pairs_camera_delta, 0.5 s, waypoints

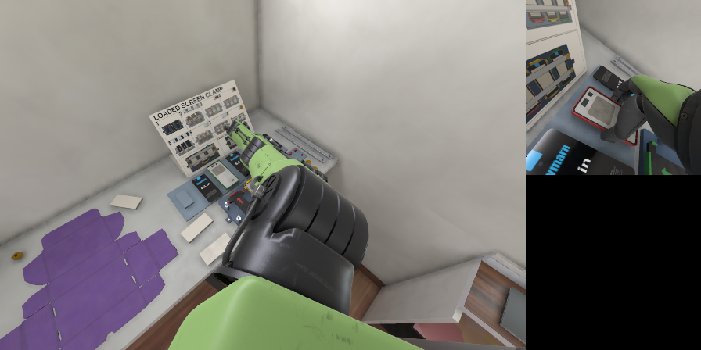R -34 -119 981, 0 61 79, 74 -54 41, 62, tips 15 8 125, 24 85 125, 7 85 125, -10 42 56. Base. Head -68 53. Camera 738, 0 -61 -80

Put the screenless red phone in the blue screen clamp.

position x=+0 y=-34 z=-45 rotation rx=+0.1 ry=+0.0 rz=+0.0 grip=-15 thumb thumb_x=+2 thumb_y=+19 thumb_z=-2 index index_x=-1 index_y=-11 index_z=-1 middle middle_x=+0 middle_y=-10 middle_z=-2 ring ring_x=+0 ring_y=+0 ring_z=+0 | base forward=+0 left=+0 turn_left=+0.0 | head pan=+0.1 tilt=+0.0
